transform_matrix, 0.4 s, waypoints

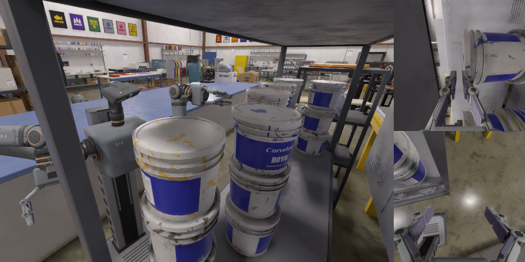R 385 -333 1134, 43 -16 -89, -11 -99 12, 106. L 543 211 1409, 98 17 -2, -2 0 -100, 13. Camera 922 -334 1557, -64 66 -39, 72 70 1
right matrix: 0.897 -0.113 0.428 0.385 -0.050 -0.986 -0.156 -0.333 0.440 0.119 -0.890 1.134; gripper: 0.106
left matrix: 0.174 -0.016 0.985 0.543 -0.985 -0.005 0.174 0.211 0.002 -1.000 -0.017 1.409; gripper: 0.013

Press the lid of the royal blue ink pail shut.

right matrix: 0.897 -0.113 0.428 0.386 -0.049 -0.986 -0.157 -0.332 0.440 0.120 -0.890 1.134
left matrix: 0.175 -0.190 0.966 0.580 -0.985 -0.034 0.171 0.217 0.000 -0.981 -0.193 1.431; gripper: 0.000
